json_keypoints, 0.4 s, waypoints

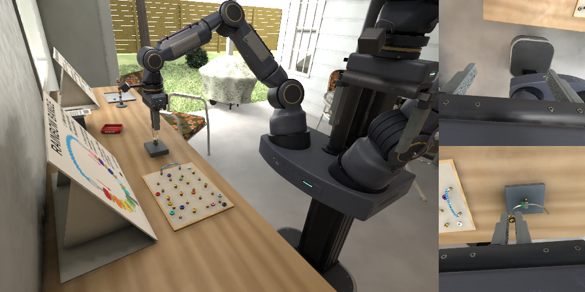R 525 -345 118, 0 0 -100, 0 -100 0, 10. L 341 243 306, 0 0 -100, 0 -100 0, 110. Base. Camera 765 431 466, -49 -74 -47, -85 53 5
{"right": {"points": [524.7, -344.8, 237.7, 524.8, -330.0, 117.7, 524.8, -359.9, 117.7]}, "left": {"points": [341.0, 243.1, 425.5, 340.8, 178.1, 305.5, 340.8, 308.1, 305.5]}, "base": [0.0, 0.0, 0.000]}

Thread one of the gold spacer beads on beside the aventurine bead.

{"right": {"points": [524.1, -344.7, 227.9, 524.1, -334.8, 107.9, 524.1, -354.8, 108.0]}, "left": {"points": [340.7, 243.0, 425.5, 340.7, 178.1, 305.4, 340.7, 308.1, 305.6]}, "base": [-0.1, -0.1, 0.000]}
